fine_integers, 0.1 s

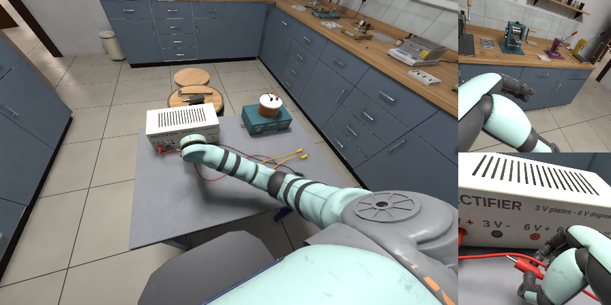R 538 -29 62, 20 45 -87, 81 -58 -12, 1, tips 15 28 91, 16 46 92, 6 37 54. L 483 362 544, 84 -24 -48, -21 -97 12, 81, tips 13 10 103, 18 -89 104, 3 -89 105. Base. Head -23 47. Camera 137 -30 587, 52 -27 -81, -39 -92 6
53810,-2937,6245,-24703,-12177,-5606,100,1484,2767,9069,1575,4583,9239,559,3671,5430,48283,36163,54365,25329,-1873,14650,8060,1269,1029,10332,1783,-8900,10427,340,-8949,10526,0,0,0,-4056,8209

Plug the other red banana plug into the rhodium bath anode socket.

52781,-8131,6135,-25151,-10452,-5653,0,1741,4811,7802,2075,2583,7739,558,3720,5324,48273,36194,54329,25327,-1852,14652,8060,1267,1025,10334,1784,-8896,10429,339,-8945,10527,4,-14,-2,-4053,8181
